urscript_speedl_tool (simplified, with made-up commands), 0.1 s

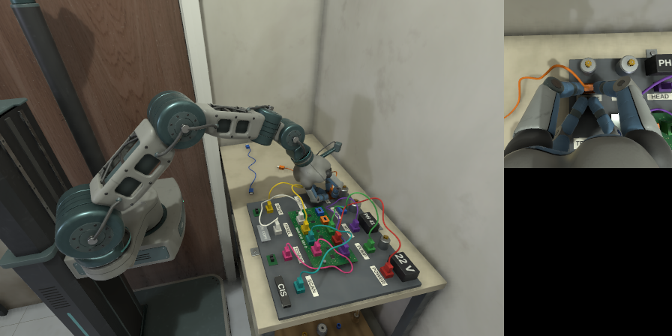R 209 529 631, 50 86 10, -47 37 -80, 16, tips 0 -22 157, 25 0 157, 0 13 153, -13 0 153. Base. Camera 562, -3 56 83, 100 5 0

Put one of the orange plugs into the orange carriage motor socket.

speedl(in_tool([0.008, 0.000, -0.054, 0.00, 0.00, 0.00]), a=5)
rq_move(228)
set_thumb([0.000, 0.000, 0.000])
set_index([0.000, 0.000, 0.000])
set_middle([0.000, 0.010, 0.001])
set_ring([0.000, 0.000, 0.000])
set_base([0.000, 0.000, 0.00])
